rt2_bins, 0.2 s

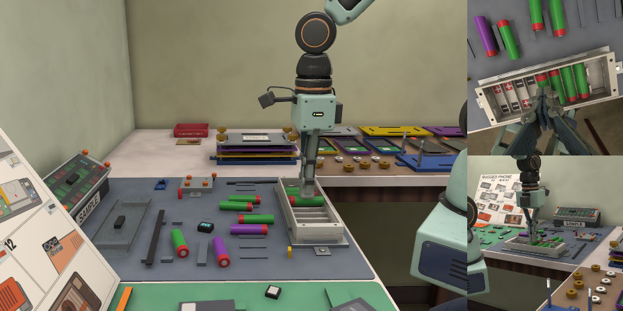R 306 124 878, 0 0 -100, 66 -75 0, 0. Base. Camera -9 705 1146, 62 -72 -30, -76 -65 0

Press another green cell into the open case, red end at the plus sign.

0 128 128 119 128 128 128 254 128 128 128
